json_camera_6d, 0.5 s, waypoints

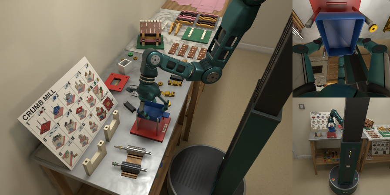R 45 49 969, 32 68 66, 72 -63 29, 77, tips 0 -56 153, 45 26 152, -28 16 150. Base. Camera 1700, 0 -72 -69
{"arm": {"position": [0.045, 0.049, 0.969], "rotation": [-0.610, -0.386, 0.692, 0.724, -0.626, 0.289], "gripper": 0.077, "thumb": [0.000, -0.056, 0.153], "index": [0.045, 0.026, 0.152], "middle": [-0.028, 0.016, 0.150]}, "base": [0.000, 0.000, 0.000]}

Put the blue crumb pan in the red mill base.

{"arm": {"position": [0.045, 0.082, 1.000], "rotation": [-0.610, -0.387, 0.691, 0.725, -0.624, 0.291], "gripper": 0.062, "thumb": [-0.001, -0.041, 0.152], "index": [0.032, 0.010, 0.149], "middle": [-0.028, 0.016, 0.150]}, "base": [0.000, 0.000, 0.000]}
